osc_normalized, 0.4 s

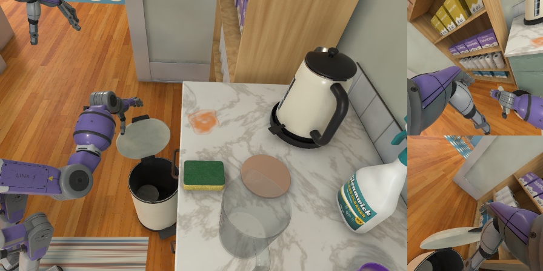R 631 -53 623, 12 -17 -98, 83 56 0, 96, tips 15 -33 110, 21 126 110, 5 127 111, -13 127 108. L 484 -29 1051, 0 0 -100, -100 0 0, 96, tips 15 12 123, 21 -106 124, 4 -106 125, -13 -107 122. Camera 253 -762 1448, 50 41 -76, 69 -72 6

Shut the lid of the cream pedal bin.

[-0.095, -0.199, -0.246, 0.000, 0.000, 0.000, -1.00, 0.000, 0.000, 0.000, 0.000, 0.000, 0.000, 0.000, 0.000, 0.000, 0.000, 0.000, 0.000, 0.000, 0.001, 0.000, 0.000, 0.000, 0.000, -1.00, 0.000, 0.000, 0.000, 0.000, 0.000, 0.000, 0.000, 0.000, 0.000, 0.000, 0.000, 0.000]
